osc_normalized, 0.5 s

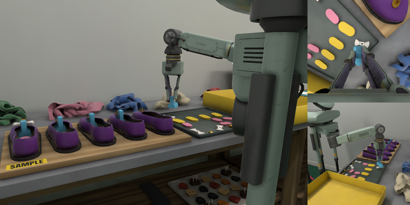R 760 -102 940, 1 0 -100, 73 68 0, 15. Base. Camera -140 474 1131, 86 -46 -21, -47 -88 1

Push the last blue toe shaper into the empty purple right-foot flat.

[-0.322, 0.371, 0.226, -0.002, 0.012, 0.554, 0.85, 0.000, 0.000, 0.000]
